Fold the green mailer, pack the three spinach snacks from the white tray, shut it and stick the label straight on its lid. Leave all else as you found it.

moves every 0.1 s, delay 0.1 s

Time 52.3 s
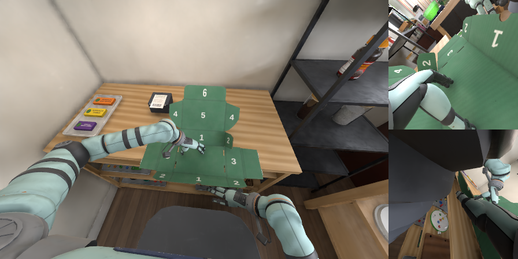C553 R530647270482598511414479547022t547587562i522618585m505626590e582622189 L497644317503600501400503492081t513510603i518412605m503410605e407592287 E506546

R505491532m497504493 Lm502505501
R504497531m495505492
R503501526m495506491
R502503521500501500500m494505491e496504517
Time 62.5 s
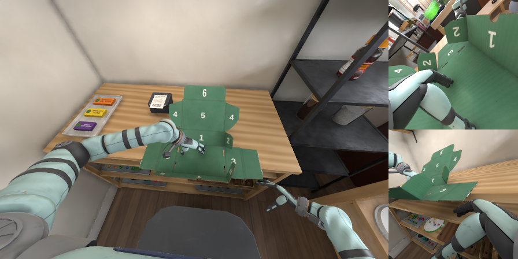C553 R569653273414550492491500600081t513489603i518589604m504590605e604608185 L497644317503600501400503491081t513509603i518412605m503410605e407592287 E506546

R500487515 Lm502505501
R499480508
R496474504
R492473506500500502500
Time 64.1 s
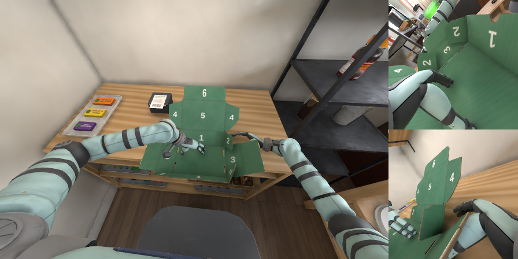C553 R548638328408530475476508597081t511488603i519590604m504590605e603613242 L497644316503600501400503491081t513509603i518412605m504411605e406592286 E506546

R469497507495494498500
R474495494497495498500t503504502
R482493484500496499500t504505502
R489491479502497500500 Lm501504502
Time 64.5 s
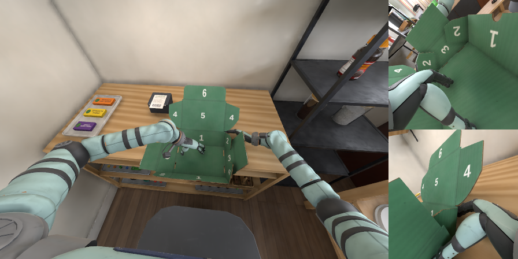C553 R537637328412531465468514594081t511489603i517590604m504590605e599612252 L497644316503600501400503491081t513510603i518412605m504411605e406592286 E506546

R493489477503499501500
R495489478504501502500t504501501i501499501
R496489481504501502500
R497492489i501498501
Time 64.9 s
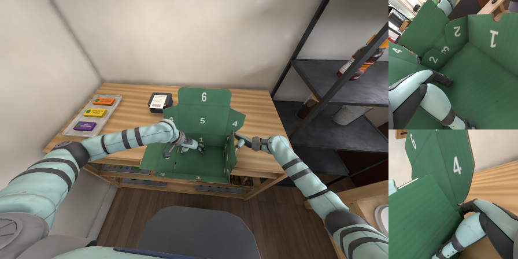C553 R534633320412531465466509594081t512491604i517591603m504590605e602613244 L497644316503600501400503491081t513509603i518412605m504410605e406592286 E506546

Rt503500500i501497501
hold
R499499499i501497501 Lm500504501
Rt503500500
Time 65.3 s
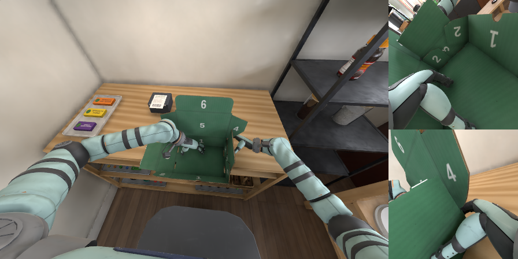C553 R534632318411531466466508594081t513490603i518590604m504590605e603614242 L497644316503600501400503491081t513509603i518412605m504410605e406592286 E506546

Ri500497501
Rt502500500
hold
R499495501492500497500t502500500
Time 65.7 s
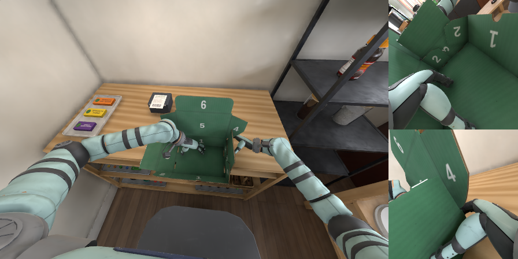C553 R534632318411531466466508594081t514490603i518590604m504590605e603614242 L497644316503600501400503492081t513509603i518412605m503410605e406592286 E506546

R499490502481498493500
R499488505476497491500t502500500i500497500
R499489506475498490500i500497500 Lm501504502
R497491503481506493500i500497501
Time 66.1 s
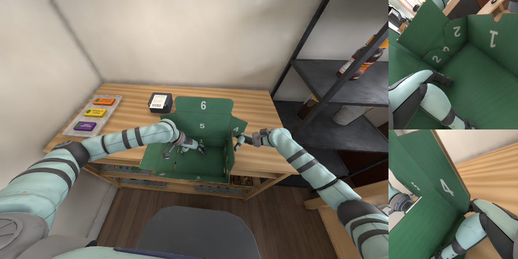C553 R534629319415529456465532588081t514489603i518588604m503591605e608606250 L497644316503600501400503492081t513509603i518412605m503410605e406592287 E506546

R495494499489515496500t501501500i500495502m500498500e509495494
R493499494499520499500t501502500i500499501e508507477
R492503492508522501500
R492503492513518502500t503503501
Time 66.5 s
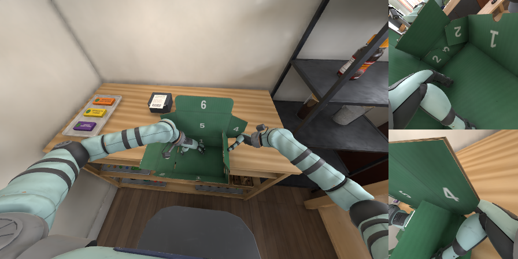C553 R532627319408528471487548587081t513489603i518586605m504590605e612602249 L497644316503600501400503492081t513509603i518412605m504410605e406592286 E506546

R493504493515513501500t501503501i500502500m499498501 Lm500504501
R494504495512508500500t500504501i500502499
R496503496508504500500t498505501i500501499 L498507499
R496502498505502500500t496506501m500501500 L498499499
